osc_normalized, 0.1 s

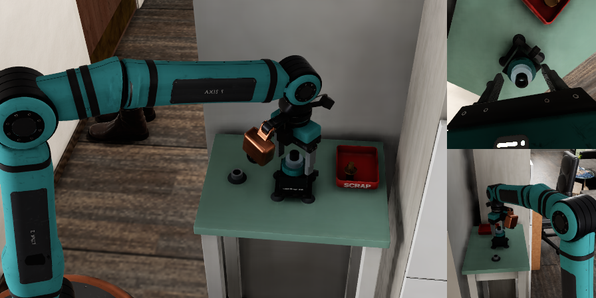R 700 0 89, 0 0 -100, 41 -91 0, 80. Camera 255 -959 1065, 21 72 -66, 94 -32 -6

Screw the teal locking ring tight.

[-0.013, -0.001, 0.128, 0.000, 0.000, 0.000, -0.45]
